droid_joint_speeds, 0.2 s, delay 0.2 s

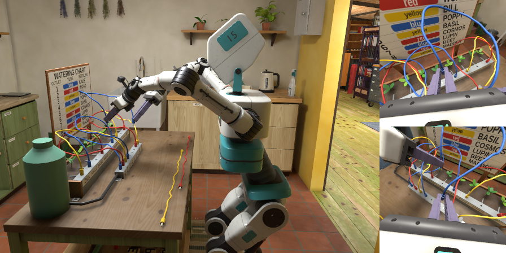R joints 137 38 -126 109 99 -36 44, 564 -81 197, 58 41 -71, 47 -87 -12, 12. L joints 129 16 -124 81 100 -36 49, 673 12 220, 68 -34 -66, -35 -93 11, 12. Torso joints 234. Base. Camera 242 1375 570, 3 -96 -27, -100 -4 1

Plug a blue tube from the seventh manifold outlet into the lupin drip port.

[-0.32, -0.03, -0.07, 0.19, -0.99, 0.03, 0.67, 1.00, -0.28, 0.00, 0.03, 0.17, -0.91, 0.00, 0.60, 1.00, -0.001, 0.000, 0.000, 0.00]
